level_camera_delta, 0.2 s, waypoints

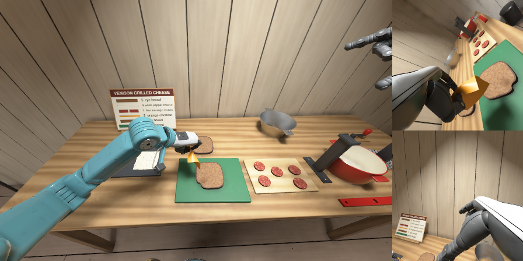R 342 68 286, -71 64 29, 5 -36 93, 72, tips 15 -12 123, 16 105 124, 6 44 74. L -25 399 341, 4 95 32, -90 17 -40, 0, tips 18 -41 105, 19 -57 107, 7 -45 63. Base. Camera 553, 0 66 76, 100 0 0

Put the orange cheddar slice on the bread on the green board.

R500500500500500500499t500500500i500500500m501499501 L554504489501519498500t500492496i501507497m500501501 B500500500
